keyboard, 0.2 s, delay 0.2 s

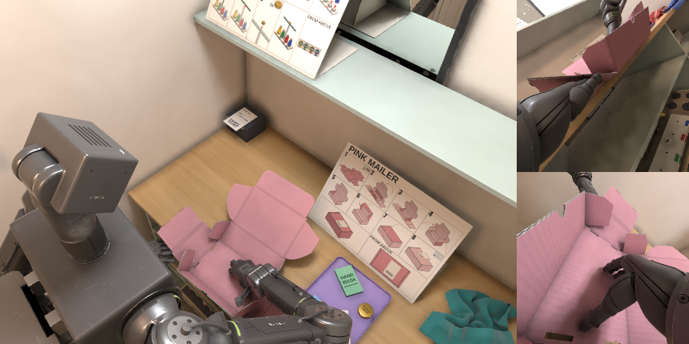R -53 1191 560, -1 100 2, -58 -2 82, 81, tips 13 -12 103, 18 89 104, 3 96 104, -11 90 102, -24 88 86. L -295 1231 654, 49 87 10, -85 50 -18, 24, tips 47 -87 62, 23 -119 83, 4 -129 86, -14 -119 85, -34 -103 72. Base. Camera 2052, 0 77 64, 100 0 0

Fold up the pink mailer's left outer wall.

R> x3 middle 1 -2 0 L> d11 r15 w1 e7 j1
